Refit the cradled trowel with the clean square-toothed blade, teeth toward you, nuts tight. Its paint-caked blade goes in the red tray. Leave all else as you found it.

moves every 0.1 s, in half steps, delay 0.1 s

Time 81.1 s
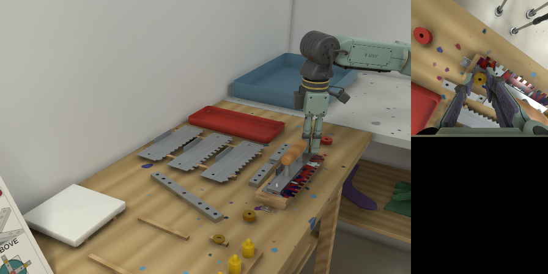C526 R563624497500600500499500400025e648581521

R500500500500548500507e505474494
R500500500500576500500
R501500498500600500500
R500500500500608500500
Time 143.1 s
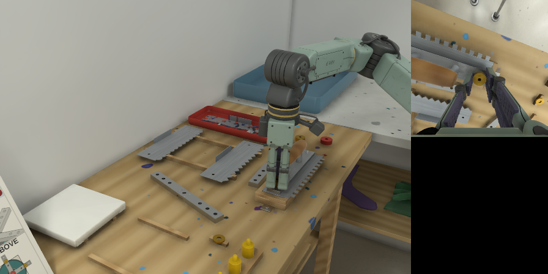C526 R537625456500600500466500406026e603573517

R501500498500610500500
R501500498500610500500e505482496
R501500498500612500500e502488497
R501500498500610500500e501496498
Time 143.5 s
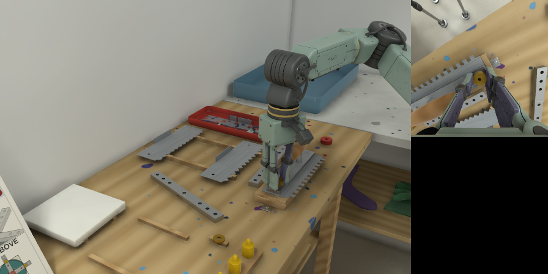C526 R537625456500600500408500461025e605566516

R501500498500612500500e501496498
R500500500500610500500e499504502
R500500500500612500500e500504503
R500500500500612500500e500504503
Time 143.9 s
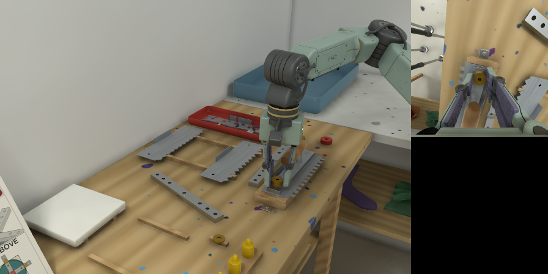C526 R538625456500600500410500543025e606565515

R500500500500610500500e503496500
R500500500500610500500e502502501
R500500500500610500500e502502501
R500500500500612500500e500506503
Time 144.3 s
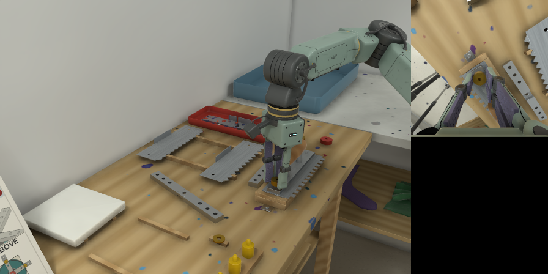C526 R538625456500600500471500596025e606565516

R500500500500612500500e502502501
R500500500500610500500e500506503
R500500500500610500500e502500501
R500500500500612500500e504488498
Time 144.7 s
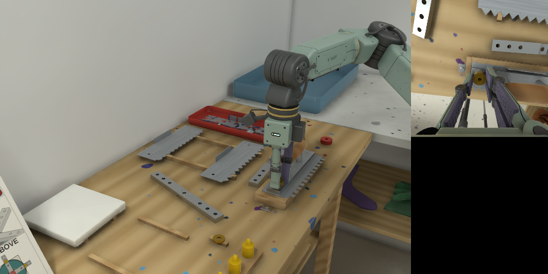C526 R537625456500600500552500586025e606566516

R500500500500612500500e503496500
R502500501500610500500e503498500
R502500501500608500500e500504500
R502500501500610500500
